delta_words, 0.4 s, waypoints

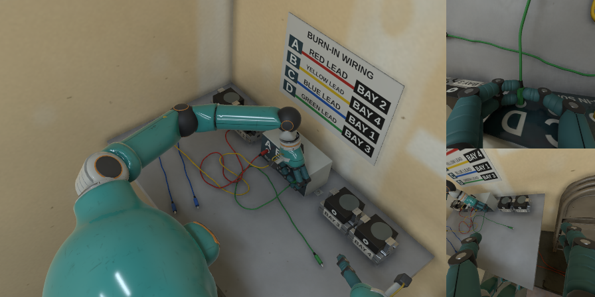R 295 846 404, 29 68 68, 75 28 -60, 126, tips 0 -75 146, 12 74 147, -12 74 147. L 217 1099 854, 15 96 -23, -52 28 81, 4, tips 0 11 128, 12 -9 131, -12 -10 130. Base. Camera 1148, 0 74 67, 100 0 0

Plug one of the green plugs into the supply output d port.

R right 1 down 1 away 1 tipaway 0t500500500i500500500m500500500 L right 11 away 12 tipaway 0 close 4t500489493i500511494m500511494 B500500500
